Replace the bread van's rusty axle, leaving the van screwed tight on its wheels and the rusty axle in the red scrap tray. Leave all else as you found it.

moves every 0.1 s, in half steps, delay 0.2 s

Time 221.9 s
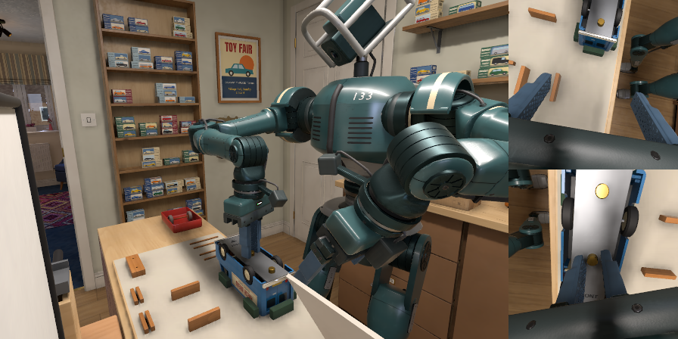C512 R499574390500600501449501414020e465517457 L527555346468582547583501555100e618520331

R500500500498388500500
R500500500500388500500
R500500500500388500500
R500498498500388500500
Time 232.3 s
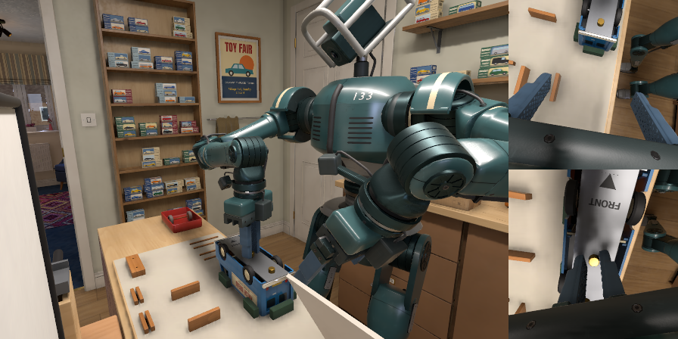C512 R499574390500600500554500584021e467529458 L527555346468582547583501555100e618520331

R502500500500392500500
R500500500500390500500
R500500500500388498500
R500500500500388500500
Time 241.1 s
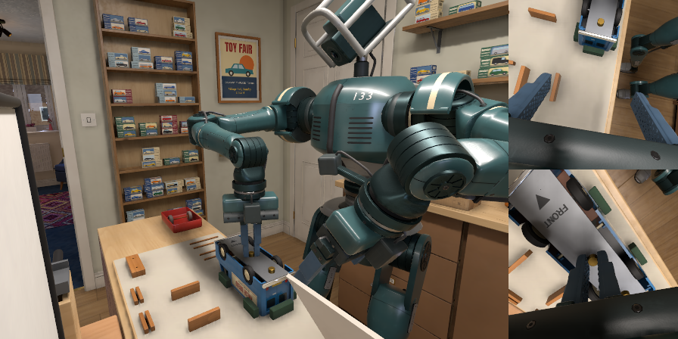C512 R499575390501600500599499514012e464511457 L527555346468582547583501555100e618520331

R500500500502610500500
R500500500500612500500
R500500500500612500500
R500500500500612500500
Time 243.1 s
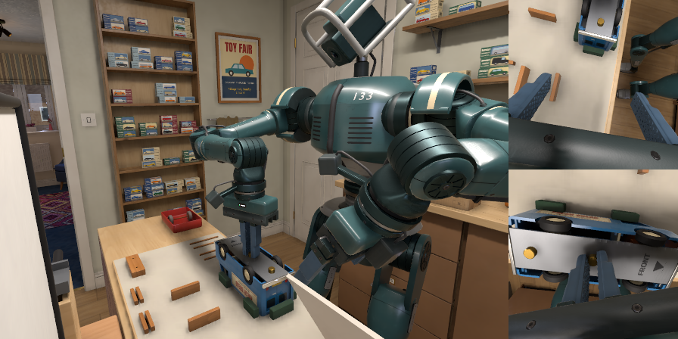C512 R499575390501600500425501567012e465522458 L527555346468582547583501555100e618520331

R500500500498444500500
hold
hold
hold
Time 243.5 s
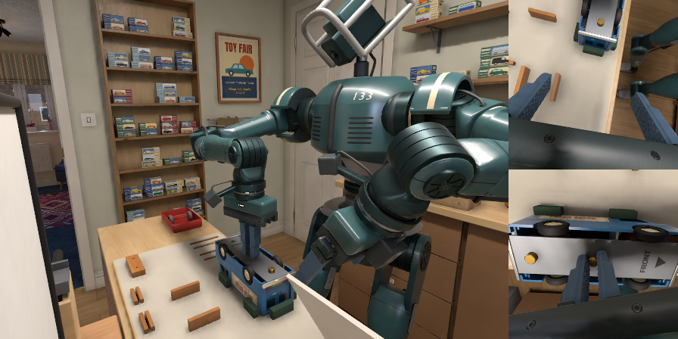C512 R499575390501600500424501565012e465522458 L527555346468582547583501555100e618520331

R500500502500536500500
R500500502500572500500
R500500500500586500500
R500500500502588500500
R500500500502588498500
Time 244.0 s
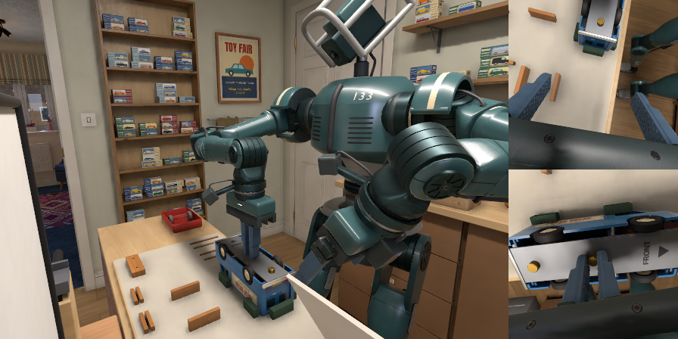C512 R499575390501600500437501578012e466523458 L527555346468582547583501555100e618520331

R500500500500582500500
R500500500500550500500
R500500500500518500500
hold
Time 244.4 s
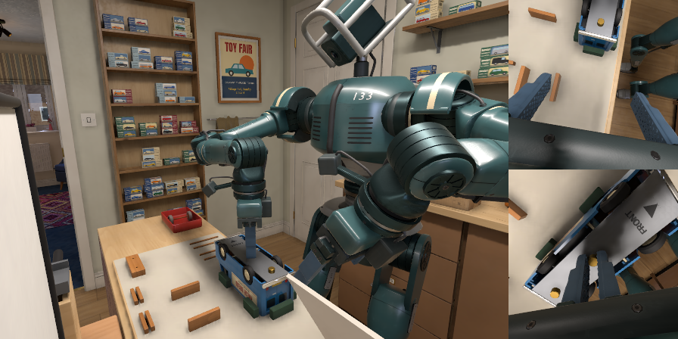C512 R499575390501600500504500600012e466526458 L527555346468582547583501555100e618520331

hold
R500500500500500500516
hold
hold
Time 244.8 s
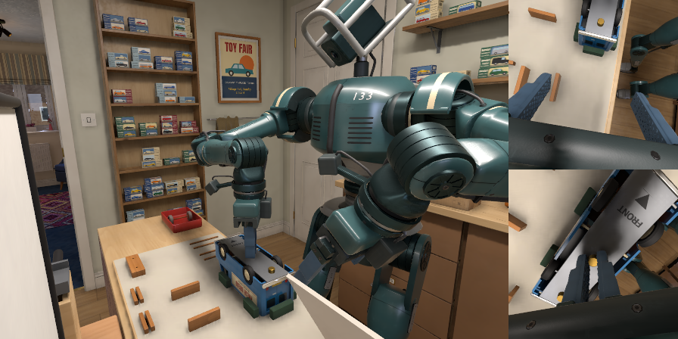C512 R499575390501600500512500599011e466526458 L527555346468582547583501555100e618520331

hold
R500496500
R500476500
R498454502498500500540
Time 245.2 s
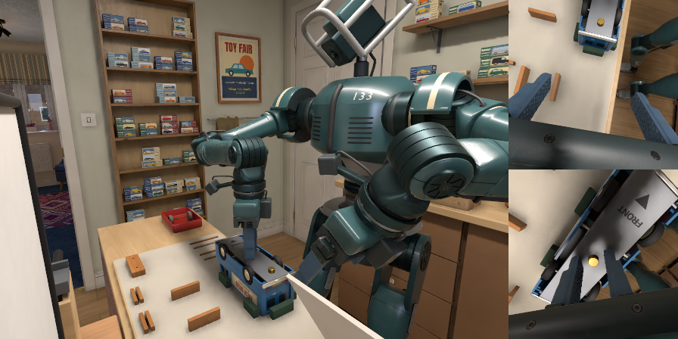C512 R499575390501600500512500599027e466526458 L527555346468582547583501555100e618520331

R482440510492498497540
R463434517487496494540
R437442529479494493540
R420450537471492490540
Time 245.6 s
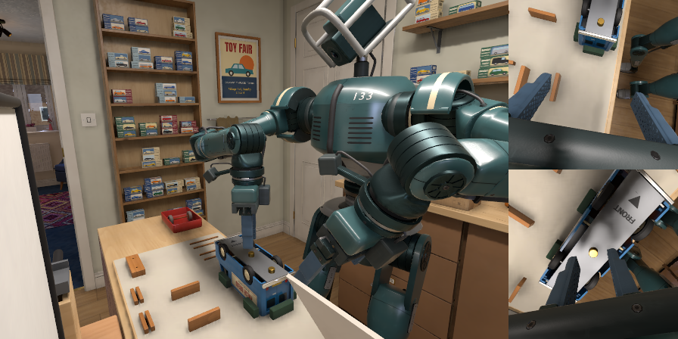C512 R497566391502600497511503599040e465522460 L527555346468582547583501555100e618520331

R411452541468492487540
R411452541466492487540 L497500504500500500510
R411452541468490487534 L487504518
R409450541467490489500 L476510539498500498500
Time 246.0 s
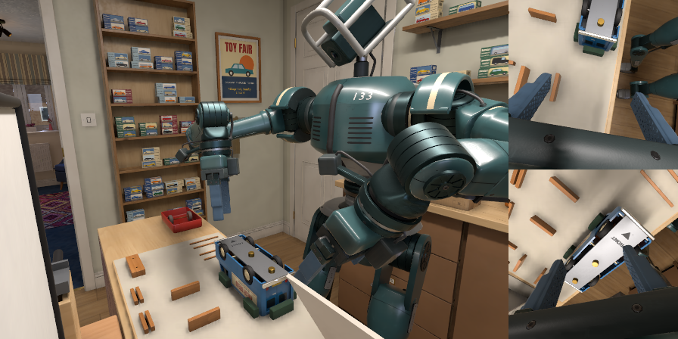C512 R484555397508598481507519598071e457520481 L527555346468582547583501555100e618520331

R409450541467492489500 L464516555496500497500
R411450543468492487500 L456516564496500497500
R415450542468492487500 L453516570496500497500
R419454539469492489500 L453518572496500499500
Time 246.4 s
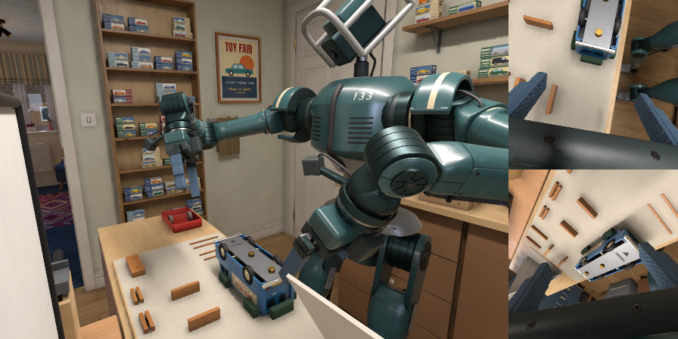C512 R461543407521587455504545589110e457520502 L522557353469583546583500555110e614522331

R437464531475494492500 L453518572496500499500
R454474522483496493500 L453518572496500497500
R476486509 L453516570496500497500
R493496503498500500500 L456516566496500497500
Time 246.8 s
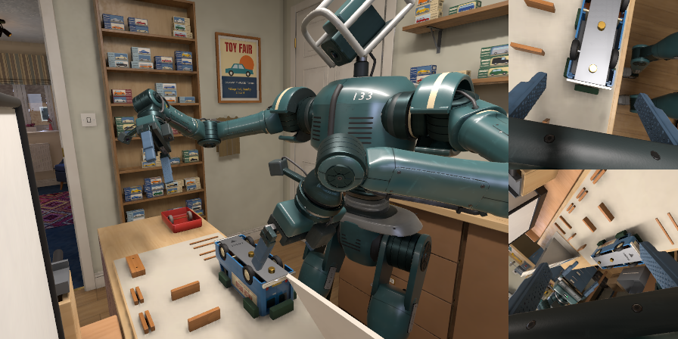C512 R444533415530573439504563577110e459520512 L512561369470585544583500555110e601526332

L464514555
L474510541498500500500
L487506522
hold
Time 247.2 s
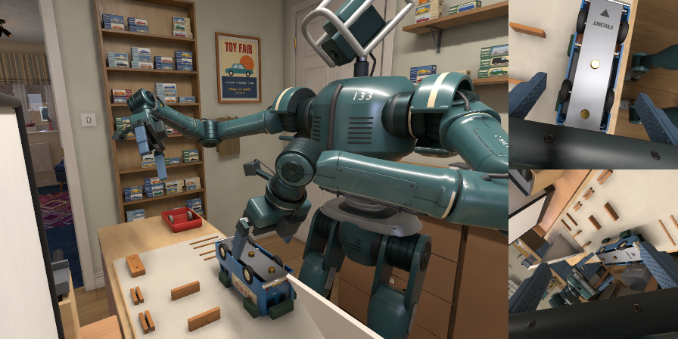C512 R441531416532570436504566575110e459519513 L503565383472586542584500555110e588529335

hold
hold
hold
L493520509500500500490
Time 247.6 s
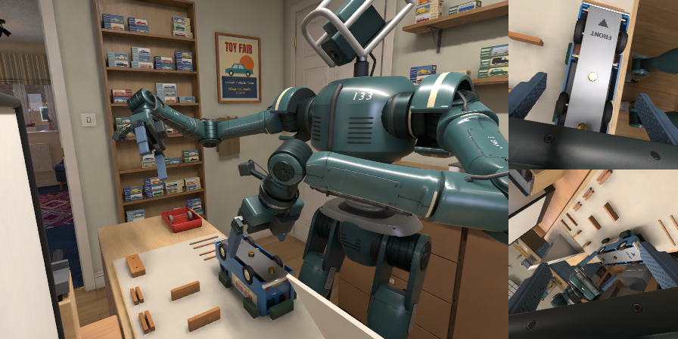C512 R441531416532570436504566575110e459519513 L501566386472587542584500555110e585529336

L485540520500500502486
L482556526
L482560528
L482552524
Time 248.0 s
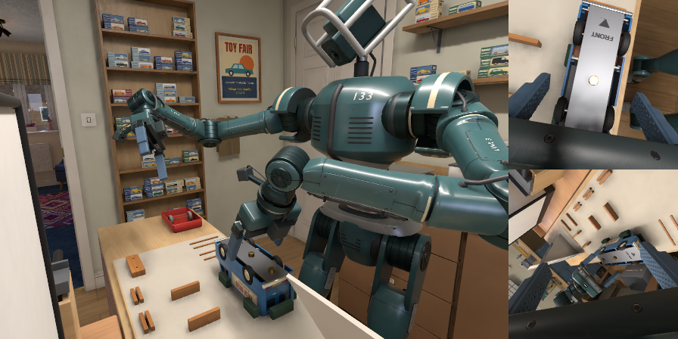C512 R441531416532570436504566575110e459519513 L499570388472586542584501555097e584532337

L487538520
L494520511
hold
hold
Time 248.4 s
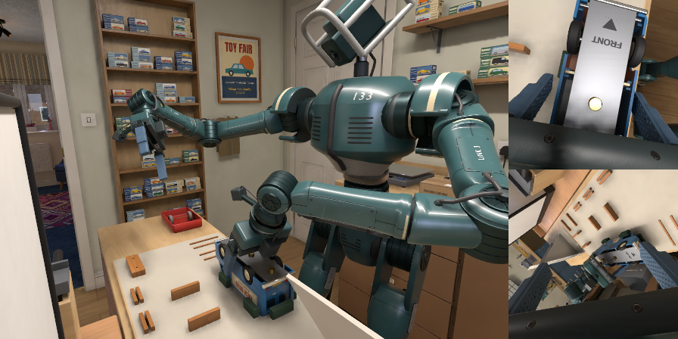C512 R441531416532570436504566575110e459519513 L496581393472586542584501555096e580537341

L500500500500500500460
L498500500500500500460
L498500500500502500460
L500500500500500500460
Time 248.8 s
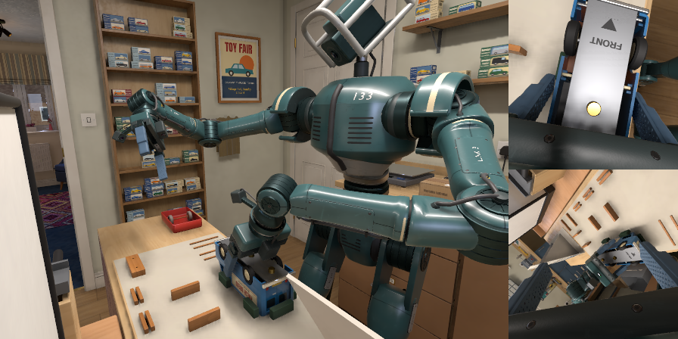C512 R441531416532570436504566575110e459519513 L495582393472586542584501555087e580537341

L500500498500500502490
L500500498500500502490
L500500498500500502490
hold
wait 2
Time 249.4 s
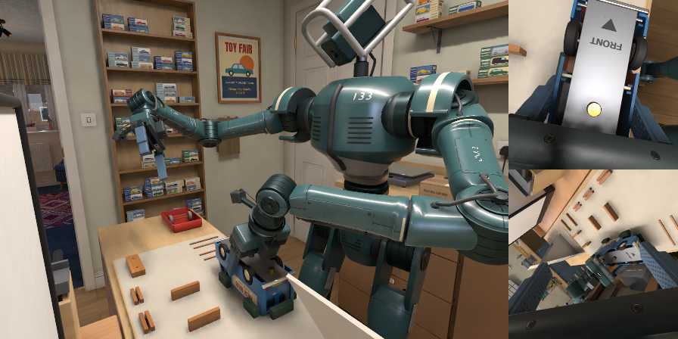C512 R441531416532570436504566575110e459519513 L495582393472586542584501555078e580537341

hold
L500472498
L498444498
L494420499504494499500
L492416497511488494500
R500500500 L489430494518480490500
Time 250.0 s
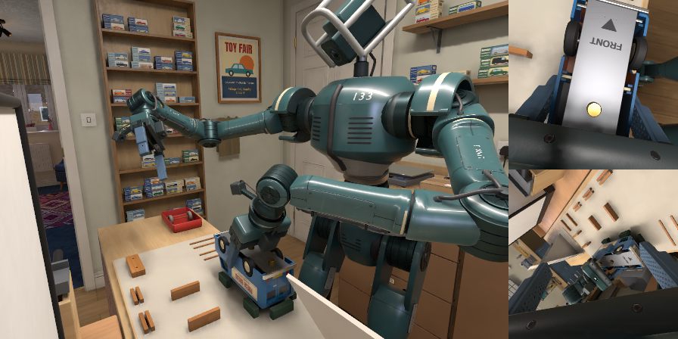C512 R441532416532570436504566575110e459519513 L495575393472586542583500555078e580535340

L485448492524472487500
L481462489533462483500
L478468487537456479500e502502500
L476472484540454478500e504504501
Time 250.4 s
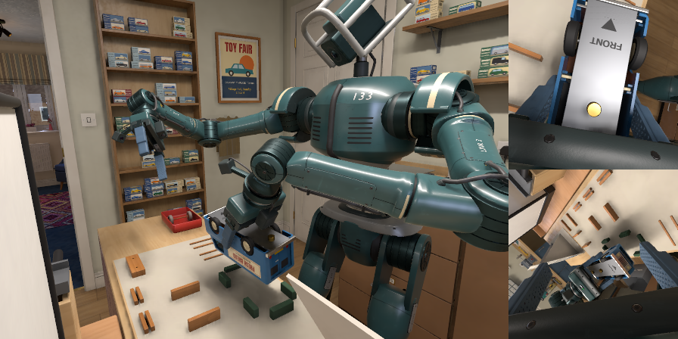C512 R441532416532570436504566575110e459519513 L493562392471581550571484568078e578531339

L474472484542454478500e504506501
L474474484542454478500
L474474484540454478500
L474474484540454478500
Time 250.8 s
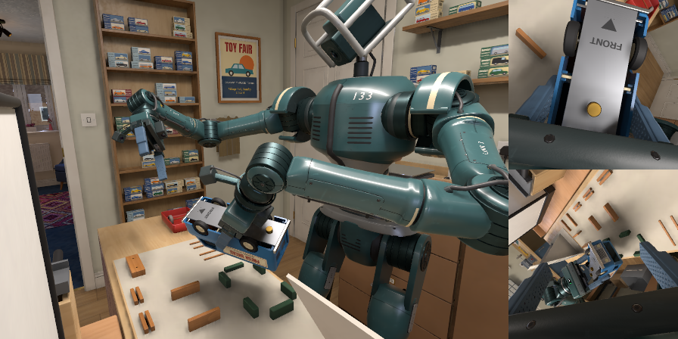C512 R441532416532570436504566575110e459519513 L487557388463569562539451578078e579533339

L472472484542454478500
L474472482542454478500
L475474480542454478500
L475474480542454478500
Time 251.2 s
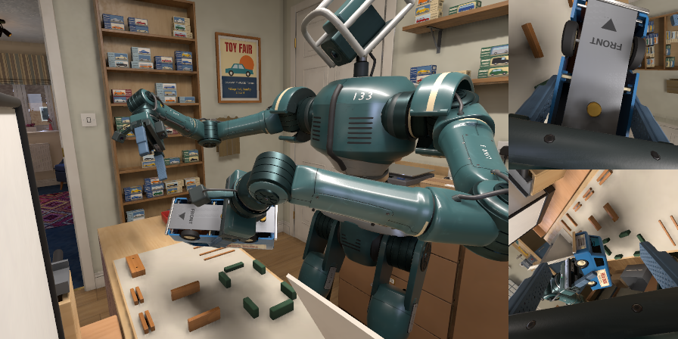C512 R441532416532570436504566575110e459519513 L481552385451556567503424565078e581535340

R504498499498500498500 L473474480542452478500
R516496488492506489500 L473474480542452478500
R530494476483512479500 L475476480542454476500
R541494470476518472500 L475474478542454478500
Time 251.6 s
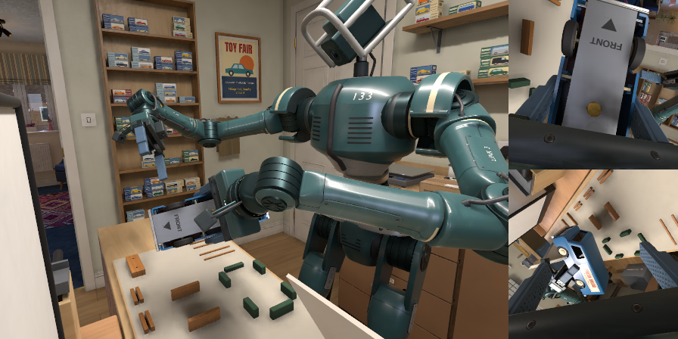C512 R442531416533569435506567574110e459520513 L475547380436545562470411534078e583536339

R546490464473520466500 L475474478542454478500
R548488463471520463500 L475476478539456480500
R546488464471520465500 L477478476537458481500
R539490471474518470500 L483480481533464483500
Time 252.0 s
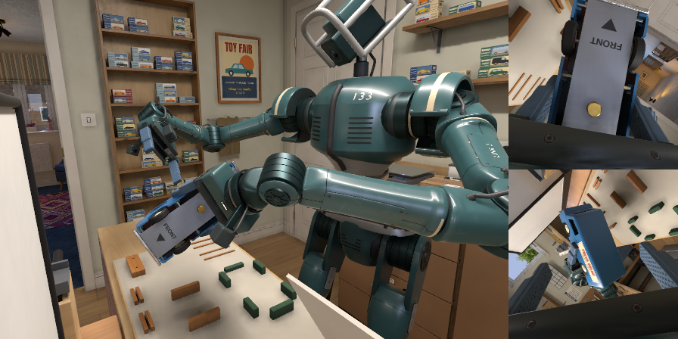C512 R451530408536548420531575559110e461525517 L469543375423540550450414491078e585534338

R532492478481514477500 L488482488526472488500
R518496487490508486500 L493488493515484494500
hold
L500494500504500501500
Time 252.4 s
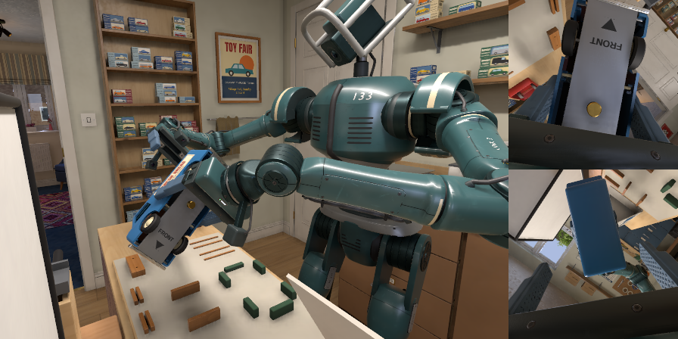C512 R458528403533527410553574541110e465530521 L465540372417540539446425461078e584530337

hold
L502496500
R502500498
R509508479498500500500
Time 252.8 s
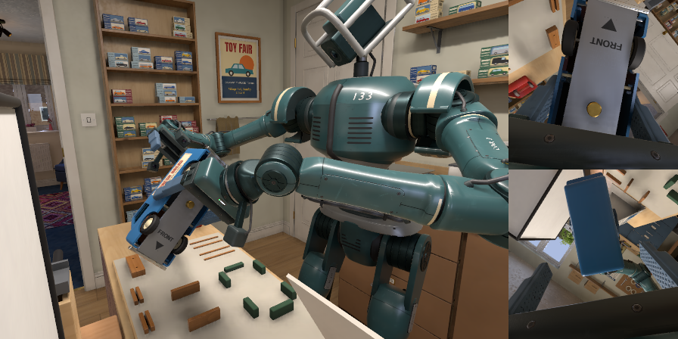C512 R458528402533526409554574541110e465531521 L465540372417539539446426460078e583530337

R517518456498500500490
R524526435
R528528423500500500490
R530526422 L502494500502500502500
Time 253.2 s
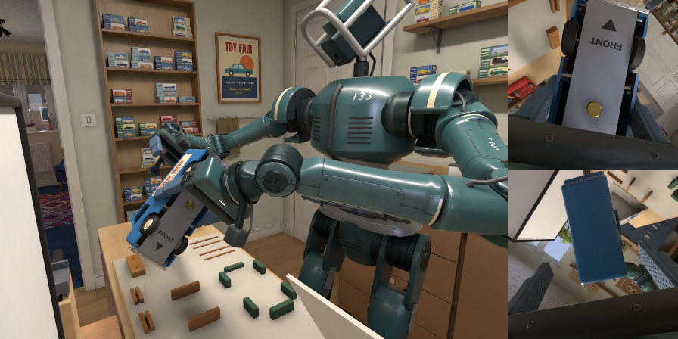C512 R461531396533525409554574540102e465533517 L465540371417539539446426460078e583530337

R527520429
R523516443
R516510460
R509506479
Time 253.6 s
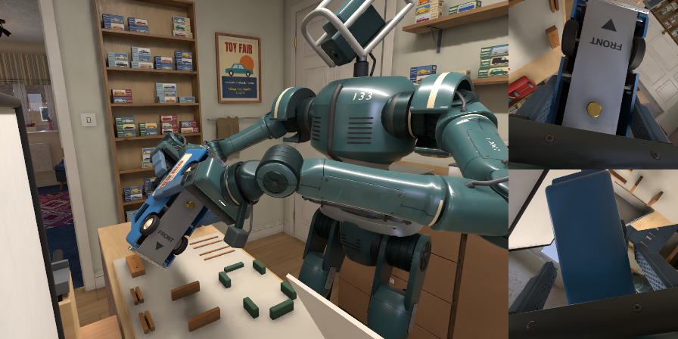C512 R466536381534525409554574541096e463537503 L465540371417539539446426460078e584530337

hold
hold
R500498502500500500460
R500498502500500500460
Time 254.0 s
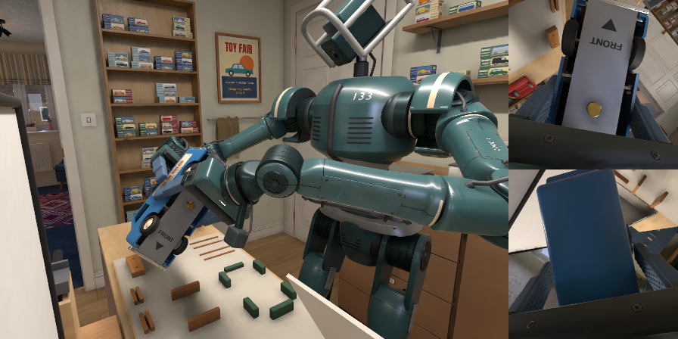C512 R468537375533525409554574540096e463538498 L465540371417539539446426460078e584530337

R502498502500500500460
R502500500500500500460
R500500500498500500460
R500500500500500500490
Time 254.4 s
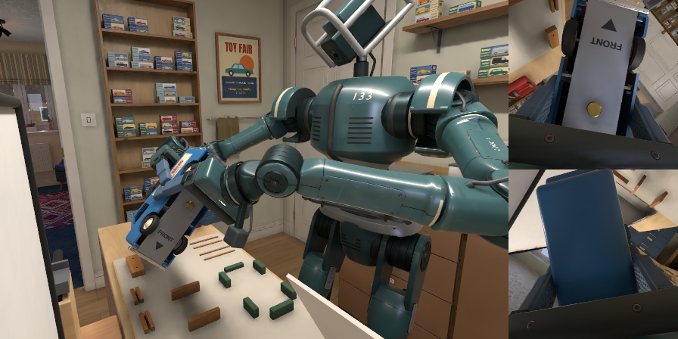C512 R468537375533525409554574540078e463538498 L465540371416539539447426459078e584530337

R500498500500500500490
R502498500500500500490
hold
hold
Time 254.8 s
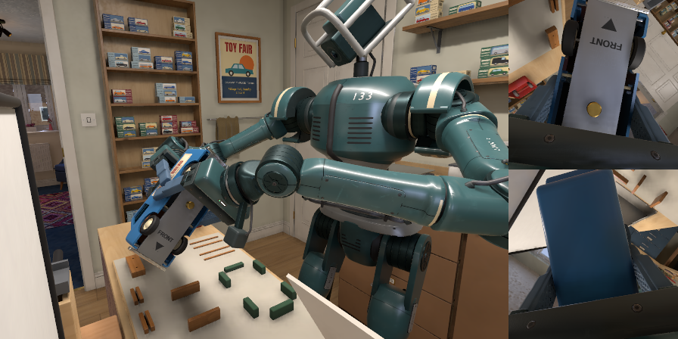C512 R468537375534525409554574541078e463538498 L465540371416539539447426459078e584530337

R500498500 L502496502
hold
hold
L502498502500500500526
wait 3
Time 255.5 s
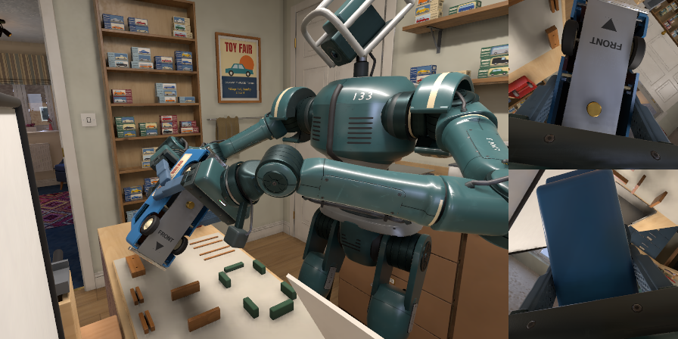C512 R468538375534526409554574541078e463538498 L465539371416539539447426459082e584530337

hold
hold
L513496494500500500506
L537486483
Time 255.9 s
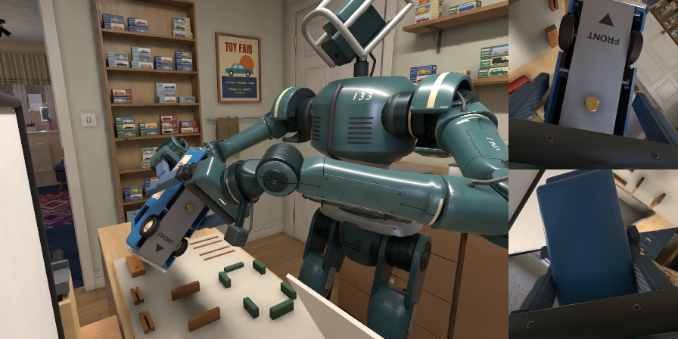C512 R468538375534526410554574541078e463538498 L465539372416539539447426459104e584530337

L559474472498504502500
L572468466493508503500
R492500513504504501500 L567470468487514506500
R473506530514510504500 L554478474480522511500
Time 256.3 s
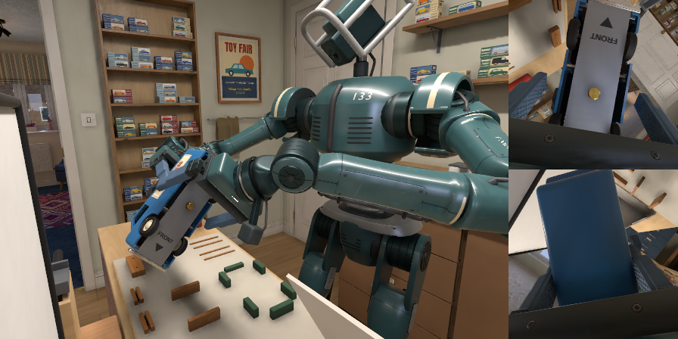C512 R468538375534526410554574541078e463538498 L472537368417539539447425460110e591529334

R452514553525514506500 L541486482478526513500
R435520573535518507500 L533492485478528513500
R427524586543522508500 L528494486476528513500
R422524592545524509500 L528496486476528513500
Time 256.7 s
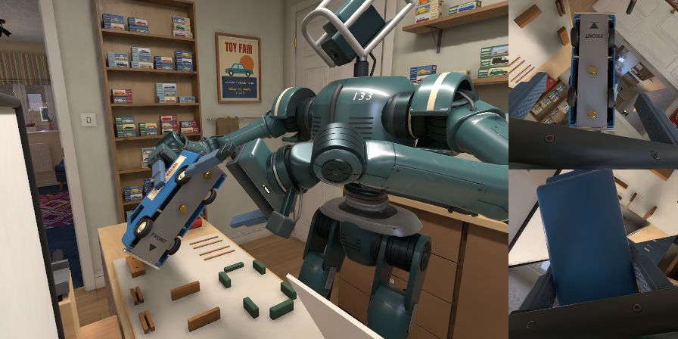C512 R463540381527538411555570546078e461533503 L484532362420539546448418478110e601528332

R419526595547524509500 L526496486476528513500
R417526597547524509500 L526498486476526513500
R417524599547524509500 L526498486478526513500
R418522601547526509500 L526496486478528513500
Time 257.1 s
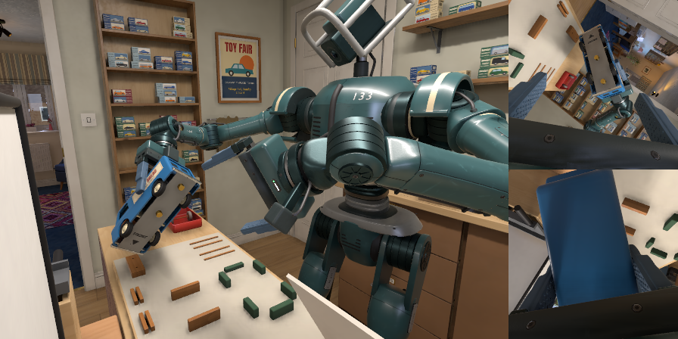C512 R446547401509568428560554559078e459521513 L490531359427541555454411504110e603529333

R418522603547526509500 L526496486476528515500
R420522601549524509500 L526498486476528515500
R420520603549524507500 L527498484476528513500
R420518601549524507500 L527496484476526513500
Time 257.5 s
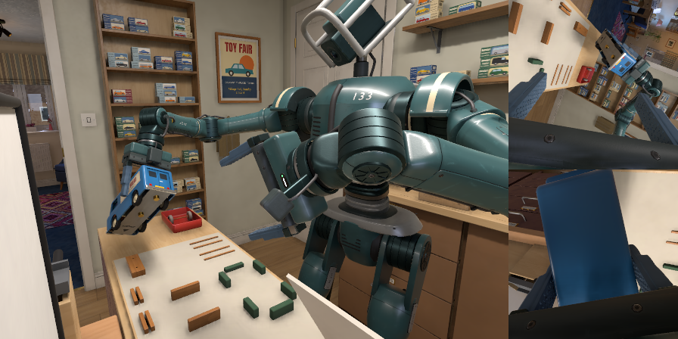C512 R428553422493590457568536564078e459515515 L496530356434544561466410529110e603529332

R424522602549524509500 L526496486478526513500
R431526597551524510500 L524498487482522510500
R446538579551524510500 L518498490487516506500
R466554550549522509500 L509500495493508503500
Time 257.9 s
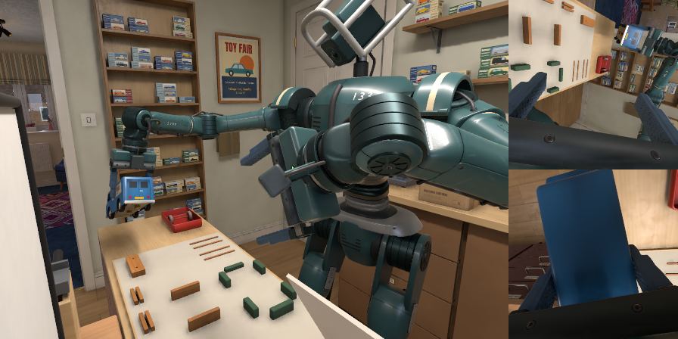C512 R410558444482598495578517560078e457513512 L501530352443549565483415550110e603527332

R486564528542518506500 L502500498
R498564514532514505500
R501558506521510505500
R504548503
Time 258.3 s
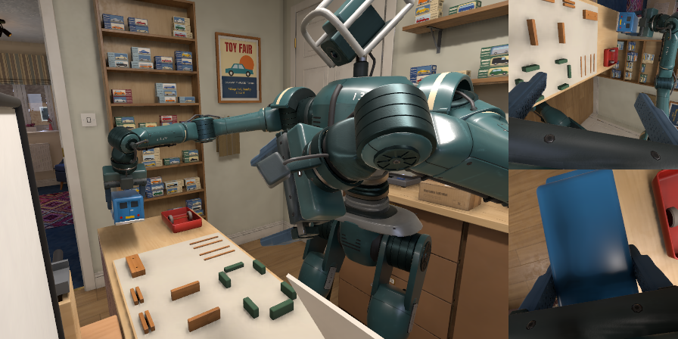C512 R402570457479592532587503550078e456515501 L503530351446552566489418556110e602526332

R502530500
R502510500
hold
hold
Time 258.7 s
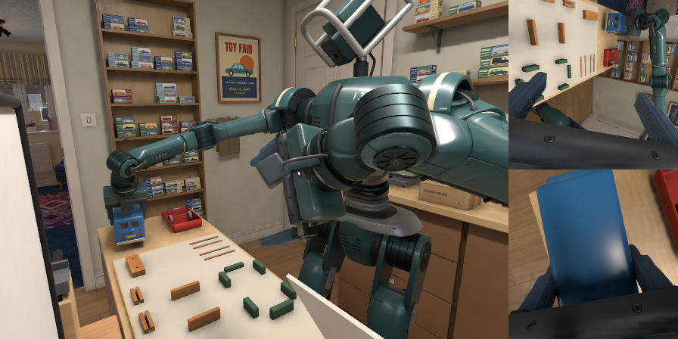C512 R402581458479589541589500546078e456520496 L503530351446552566489418556110e602526332

hold
hold
hold
L504500501
hold
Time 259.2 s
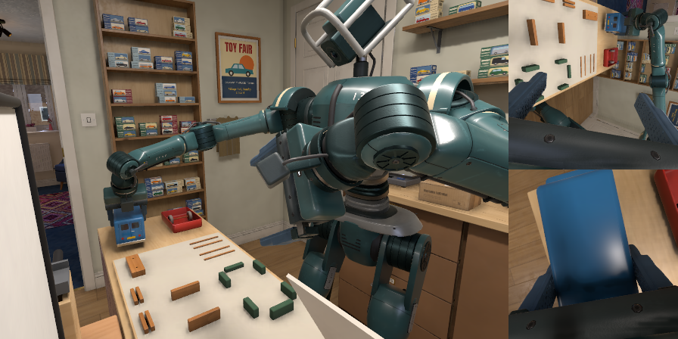C512 R402582458479589541589500546078e456520496 L503530351446552566489418556110e602526332

hold
hold
R502496500
R502502500
R502506500
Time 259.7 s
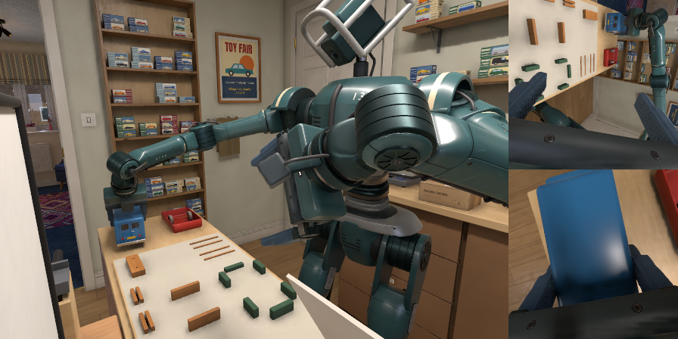C512 R402582458479589541589500546078e456520496 L504530351446552566489418556110e602526332

R500506498
R500504498
R502504498
R502508500
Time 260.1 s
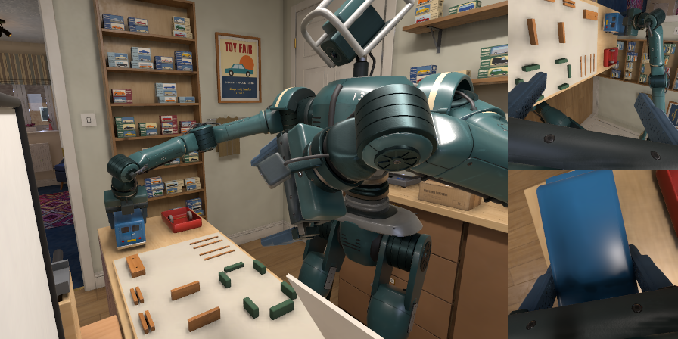C512 R402584458479589541589500546078e457521495 L504530351446552566489418556110e602526332

R502512500
R500500500
hold
hold
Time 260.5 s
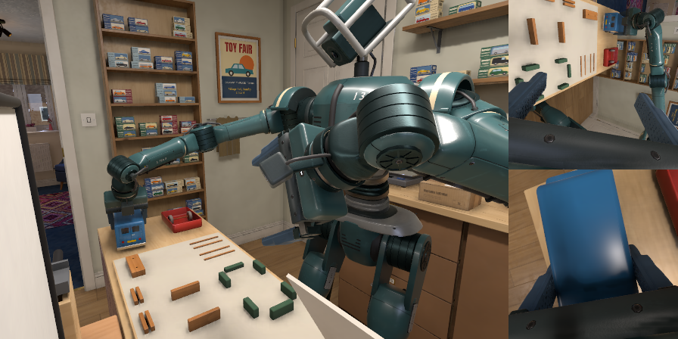C512 R402584458478588542589500546078e457522495 L504530351446552566489418556110e602526332

hold
hold
hold
R500500500500500500522
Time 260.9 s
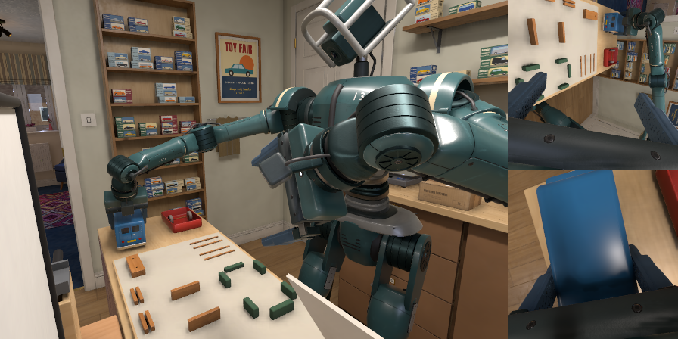C512 R402584458478588542589500546078e457522495 L504530351446552566489418556110e602526332

hold
R502500500
hold
R500500500
hold
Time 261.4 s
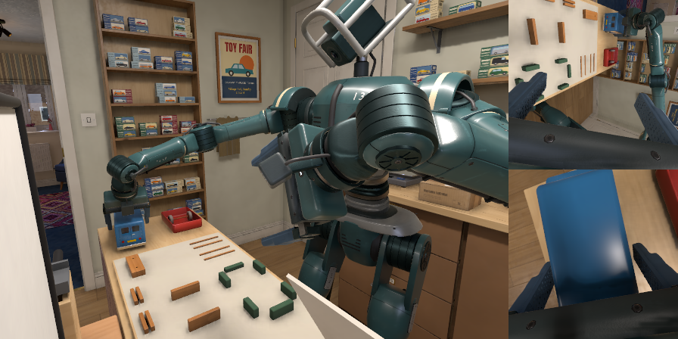C512 R402584457479588542589500546098e457521495 L504530351446552566489418556110e602526332

R500498498500500500504
R505480491
R511458481
R514442474498498502500
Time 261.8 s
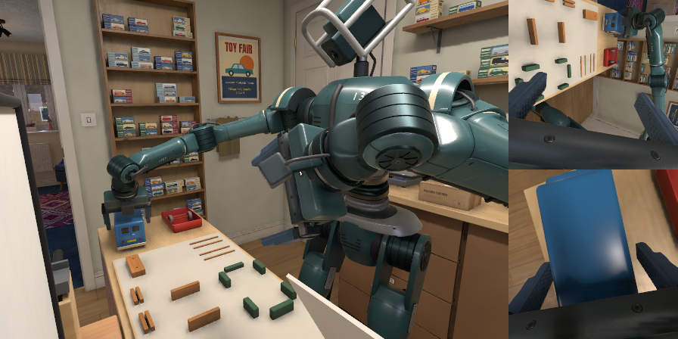C512 R402584457479588542589500546104e457521495 L504530351446552566489418556110e602526332

R516436472493496503500
R517434478487492508500
R519434483478488513500
R520438487473486516500
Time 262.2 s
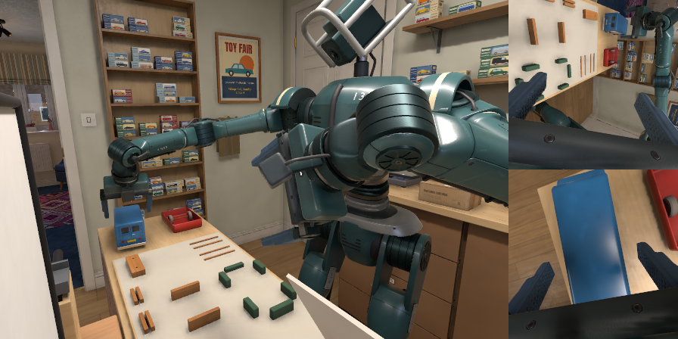C512 R405571452476589538588504548104e456517495 L504530351446552566489417555110e602526332

R518440487473486518500
R516446488473486516500
R516452490478488513500
R511472496487492508500
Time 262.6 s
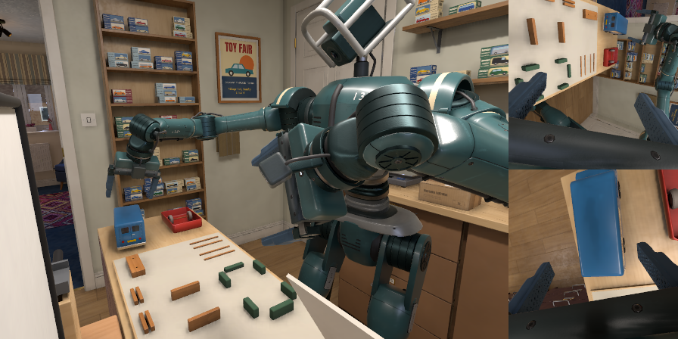C512 R409557449461591517581524554104e457513508 L504530351446552566489417555110e602526332

hold
hold
hold
R500500500
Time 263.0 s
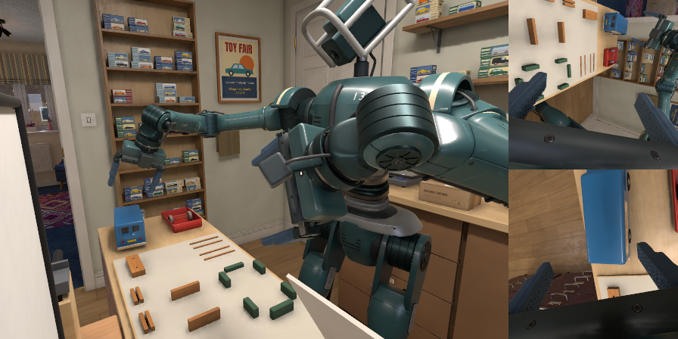C512 R411552448456590507576533555104e458512515 L504530351446552566489417555110e602526332

hold
hold
hold
hold
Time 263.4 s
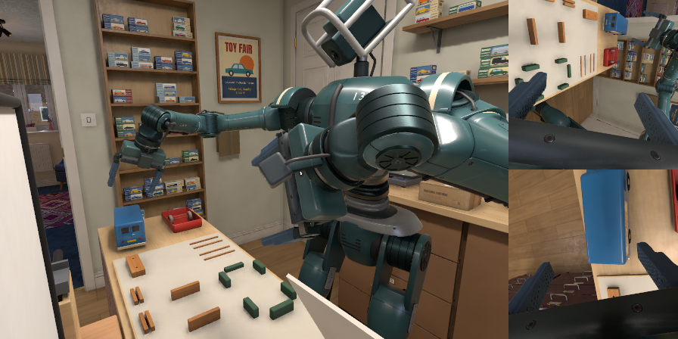C512 R411552448456590507576533555104e458512515 L504530351446552566489418556110e602526332

hold
hold
hold
